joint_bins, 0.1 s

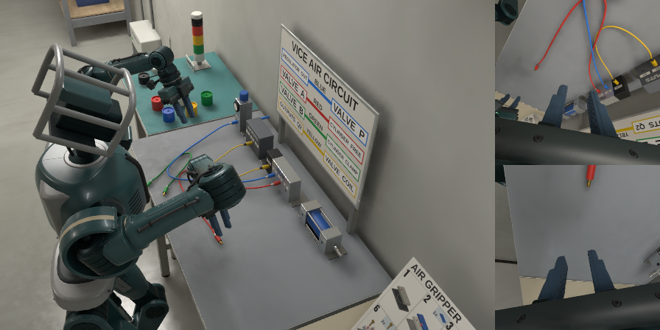R joints 117 2 -118 111 -82 76 -27, 363 -25 149, 22 -29 -93, 78 62 -1, 31. L joints 116 100 -87 129 111 -90 -14, 318 345 297, 29 -30 -91, 74 67 1, 30. Torso joints 445. Base. Camera 195 -1023 1269, 18 74 -65, 98 -22 1

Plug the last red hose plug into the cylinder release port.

119 110 126 107 132 132 139 71 128 128 128 128 128 128 129 69 128 128 128 128
